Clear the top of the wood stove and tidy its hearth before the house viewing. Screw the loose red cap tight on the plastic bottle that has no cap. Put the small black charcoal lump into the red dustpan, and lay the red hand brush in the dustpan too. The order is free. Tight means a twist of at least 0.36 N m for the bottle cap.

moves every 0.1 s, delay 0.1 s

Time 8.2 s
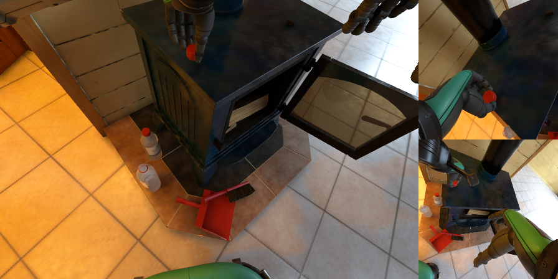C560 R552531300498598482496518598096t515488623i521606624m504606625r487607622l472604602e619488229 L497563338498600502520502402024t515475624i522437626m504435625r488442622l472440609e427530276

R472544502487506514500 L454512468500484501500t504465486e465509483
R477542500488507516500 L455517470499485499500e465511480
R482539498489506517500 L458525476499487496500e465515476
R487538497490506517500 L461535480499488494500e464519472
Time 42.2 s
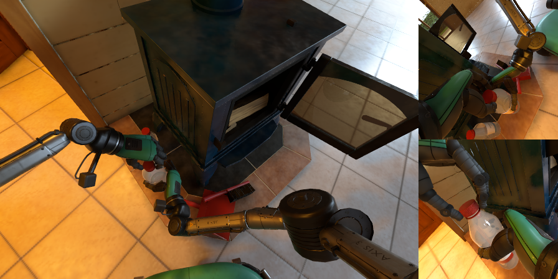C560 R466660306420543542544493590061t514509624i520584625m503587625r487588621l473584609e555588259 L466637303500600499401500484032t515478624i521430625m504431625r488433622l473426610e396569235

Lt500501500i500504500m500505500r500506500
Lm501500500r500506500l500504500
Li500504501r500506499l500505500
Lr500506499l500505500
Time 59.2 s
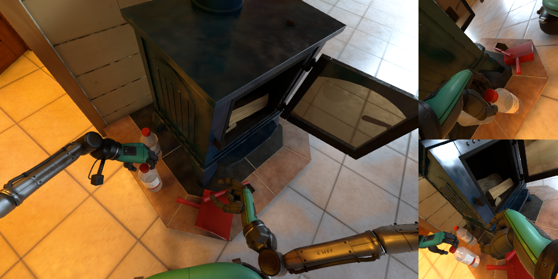C560 R523637285422545543550504586021t516523623i515574625m506544573r490540565l479539558e610565253 L452669313500600499402500478051t515487624i522421625m504419625r488426621l472421611e412579242

R557480490497502502500i500505500 L496459497r500491500l502495498
R556479492496502502500m500500501 L491454494t500501500
R556478493496502502500 L484454490e468478485
R555475496496502502500 L478458486
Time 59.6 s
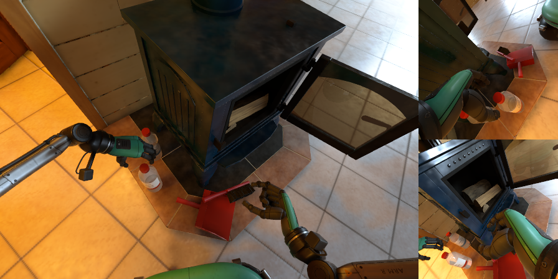C560 R546629281422545544553510584031t515515624i515579625m506544574r490540566l478539559e624546241 L451654313499600500402499478070t515496624i521411625m504411625r488410622l473411609e402574238

R553472501496501502500 L476464485
R544468513496499501500 L477471485
R531463527496497500500 L480476488
R520460539496496499500e497465467 L483480490
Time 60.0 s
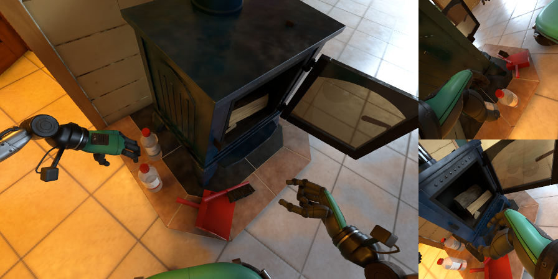C560 R566618282422546542554516583032t515514624i515579625m506544574r490540566l478539559e630524225 L442639307499600500402499478069t515496624i521411625m504411625r488410622l474412609e391565231

R514459544495495499500 L487484492
R511459545495495500500 L492490495
R511458545494496500500 L496495498
R509465538495497500500
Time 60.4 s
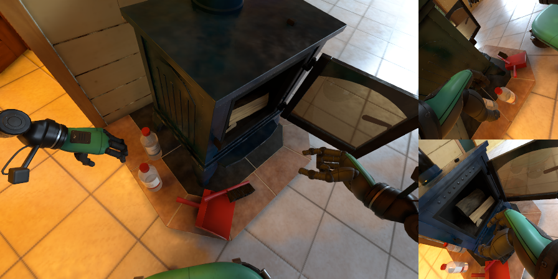C560 R573602297419549533548521585032t515514624i515579625m506544574r490540566l478539559e629512214 L436632304500600500402500478069t515496624i521411625m504411625r488410622l474412609e386561227

R507476527496498499500e501506492
R507485518e501519485
R505486514499499500500e501527485
R502487513498498500500e501521491
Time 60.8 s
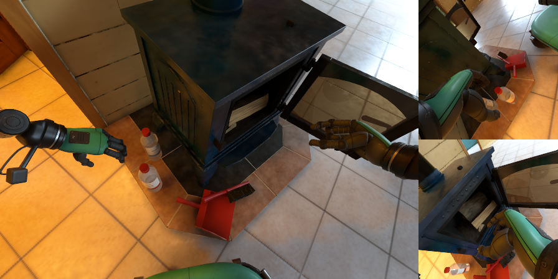C560 R576591310419552528546526585032t515514624i515579625m506544574r490540566l478539559e629515210 L436632304500600499402500478069t515496624i521411625m504411625r488410622l474412609e386561227

R502488513498498500500
R503485516498499500500 L500499500
R505476527496498499500
R507467539494497498500
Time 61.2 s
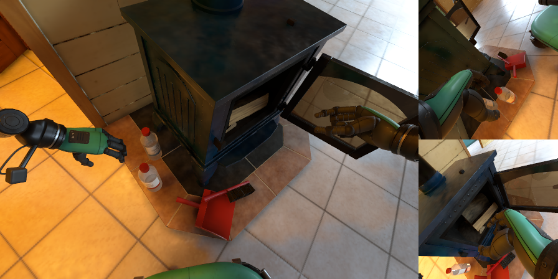C560 R577586315418552525544528585032t515514624i515579625m506544574r490540566l478539559e629520209 L436632304500600499402500478069t515496624i521411625m504411625r488410622l474412609e386560226

R506463547494498496500 L500500500
R504463550494499494500
R501465551493500491500
R498467552493501489500
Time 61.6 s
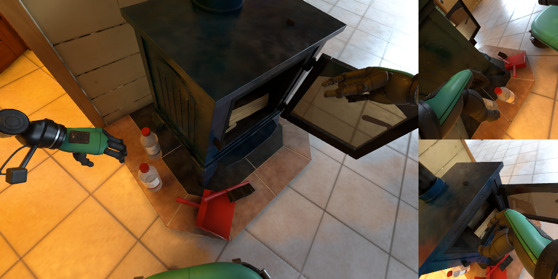C560 R580572332420558517543534584032t515514624i515579625m506544574r490540566l478539559e630523222 L436632304500600499402500478069t515496624i521411625m504411625r488410622l474412609e386561226

R494471553494502486500
R491475553495503483500e480506565
R488480551495504481500e474500563
R486483547496505480500
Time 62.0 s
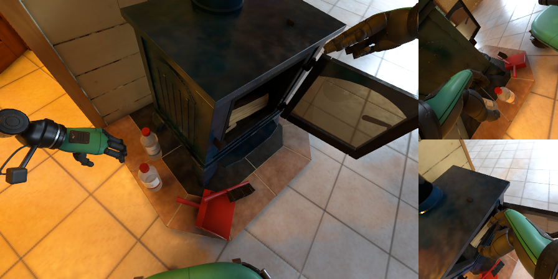C560 R579561353432572512550533580032t515514624i515579625m506544574r490540566l478539559e625527247 L436632304500600499402500478069t515496624i521411625m504411625r488410622l474412609e386561226

R485488543497506479500
R485491541498506479500
R485493539499506479500
R485494538500506480500
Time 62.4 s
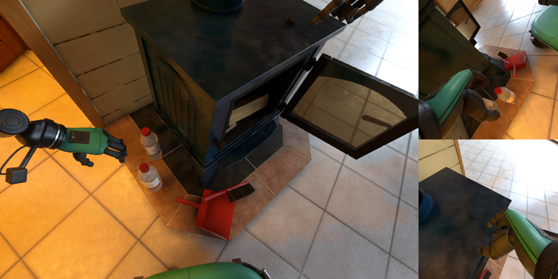C560 R574556371455588512563523574032t515514624i515579625m506544574r490540566l478539559e612524269 L436632304500600499402500478069t515496624i521411625m504411625r488410622l474412609e386560226

R485497535500506481500
R487501531500505483500
R490508525500504486500
R494515519501503489500
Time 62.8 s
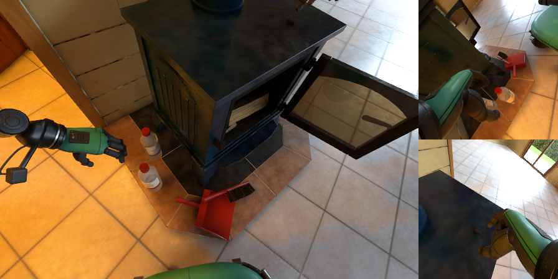C560 R570555386478597512573508568032t515514624i515579625m506544574r490540566l478539559e593520284 L436632304500600499402500478069t515496624i521411625m504411625r488410622l474412609e386560226

R497519511
R499518504
R501511500
hold
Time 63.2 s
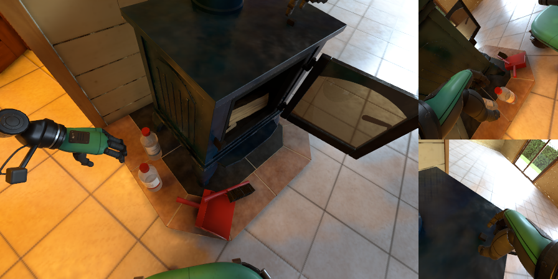C560 R568562391488598513575500566032t515514624i515579625m506544574r490540566l478539559e586522288 L436632304500600499402500478069t515496624i521411625m504411625r488410622l474412609e386560226

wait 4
L500500500
hold
hold
hold
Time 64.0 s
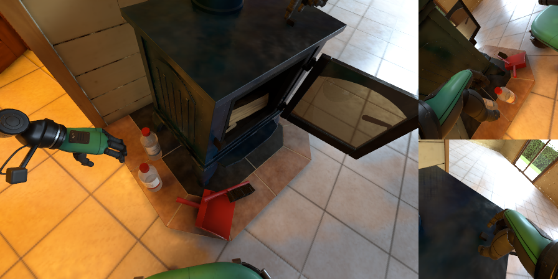C560 R568563391488598513575500567032t515514624i515579625m506544574r490540566l478539559e586522288 L436632304500600499402500478069t515496624i521411625m504411625r488410622l474412609e386561227

R501500500
R502502500
R503504500
R503505501
R503505501
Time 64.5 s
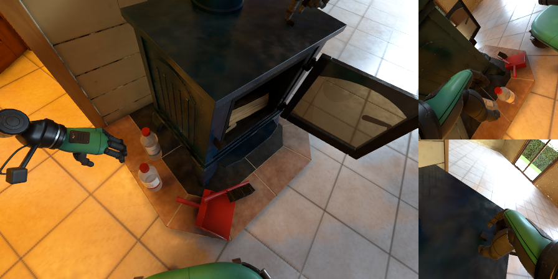C560 R569564391488598513575500567032t515514624i515579625m506544574r490540566l478539559e586523288 L436632304500600499402500478069t515496624i521411625m504411625r488410622l474412609e386561227

R503504501
R503504500
R502505500
R501506499
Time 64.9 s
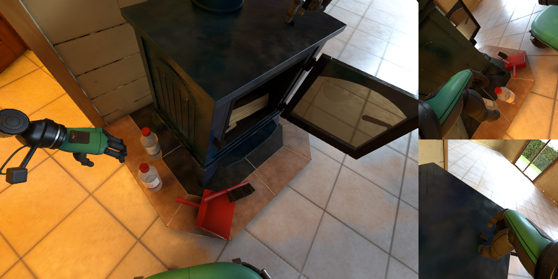C560 R570566392488598513575500567032t515514624i515579625m506544574r490540566l478539559e586524288 L436632304500600499402500478069t515496624i521411625m504411625r488410622l474412609e386561226

R500505500
R500504500
R500503500
R500503499
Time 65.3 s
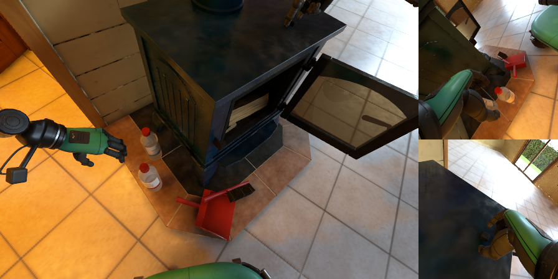C560 R571568392488598513575500567032t515514624i515579625m506544574r490540566l478539559e587525288 L436632304500600499402500478069t515496624i521411625m504411625r488410622l474412609e386561226

R500503500
R500503500
R500504500
R500500500
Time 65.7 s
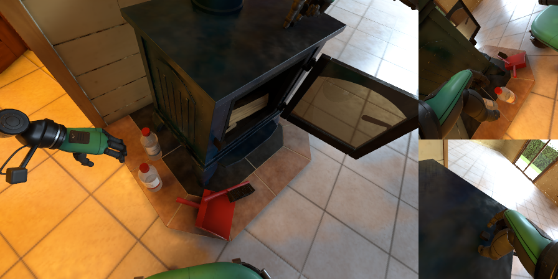C560 R571569392488598513575500567033t515514624i515579625m506544574r490540566l478539559e587525288 L436632304500600499402500478069t515496624i521411625m504411625r488410622l474412609e386561227

Rt500501500
Rt499501500
Rt499501500
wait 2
R499500499t500504500i500496500
R498500499500500499500t500505500i500495500
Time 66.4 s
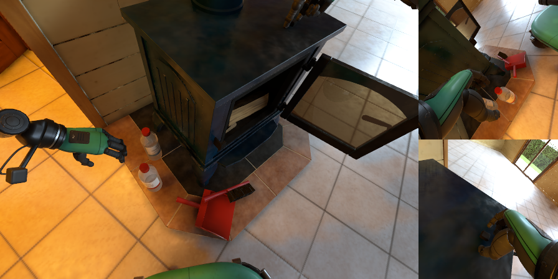C560 R571569392488598513575500567032t515514624i515580625m506544574r490540566l478539559e587525288 L436632304500600499402500478069t515496624i521411625m504411625r488410622l474412609e386561227

Rt500505500
R498500500t500504500i500496500
Rt500504500i500496500
Rt500504500i500496500
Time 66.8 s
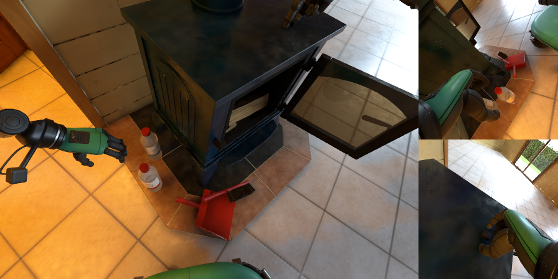C560 R570569391489599513575500567026t515518624i515574625m506544574r490540566l478539559e586525288 L436632304500600499402500478069t515496624i521411625m504411625r488410622l474412609e386561227

Rt500504500i499496500
Rt500505500i499496500
Rt500505500i500496500
Rt500505500i500495500
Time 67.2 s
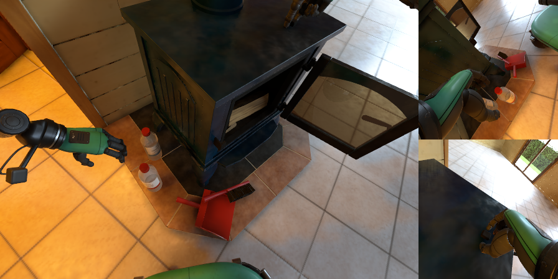C560 R570569391489599513575500567020t515521625i515570625m506544574r490540566l478539559e586525288 L436632304500600499402500478069t515496624i521411625m504411625r488410622l474412609e386561227

Rt500505500i500495500
Rt500505500i500495500
Rt500505500i500495500
Rt500506500i501495500
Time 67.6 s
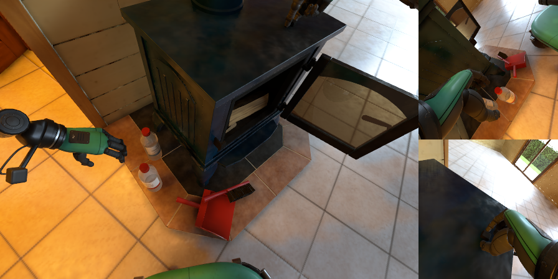C560 R570569391489599513575500567013t515526625i515564625m506543574r490540566l478539559e586525288 L436632304500600499402500478069t515496624i521411625m504411625r488410622l474412609e386561227

Rt500506500i501495500
Rt500502500i500498500
Rt500507498i500494498m500500499r500500499
Rt501512496i502489496m500500497r500500497l501500498
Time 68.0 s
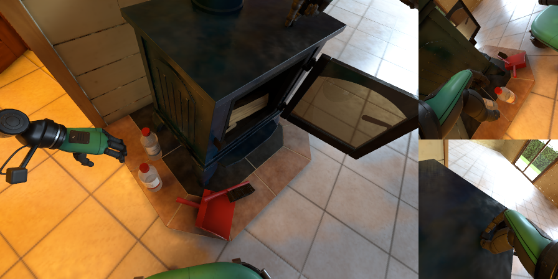C560 R570569391489599513575500567008t515529625i516561626m506544574r490540566l478539559e586525288 L436632304500600499402500478069t515496624i521411625m504411625r488410622l474412609e386561227

Rt501516495i502486495
Rm500500497r500500497l501501497
Rt501516495i502486495m500500497r500500497
R500494499m500500497r500500497l501500498
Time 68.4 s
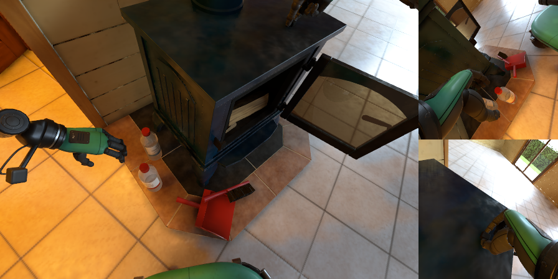C560 R570569391489599513575500567007t515530624i516560625m506544571r490540563l479539557e586525288 L436632304500600499402500478069t515496624i521411625m504411625r488410622l474412609e386561227

R500483496500502500500m500500497r500500497l500500498
R498477488500506501500
R495481477500512501500t501510497i501490497m500500497r500500497l500500498
R494489468501517502500t501509498i501491498m500500497l500501498
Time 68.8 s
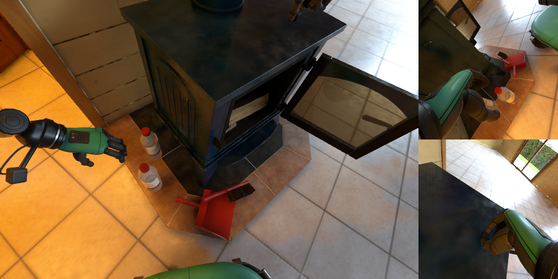C560 R569564389489598513577500564006t515530624i516560625m506544568r490540560l479540554e587523287 L436632304500600499402500478069t515496624i521411625m504411625r488410622l474412609e386561226

R494495463501520502500t502511497i502490497m500500497r500501498l500501498
R494498461500520503500t501512497i502488496m500500497l500501498
R493499461499520503500t501514496i502486495m500501498r500501499
R493501461499520503500t501515496i502485495m500501498r499501499l500501499
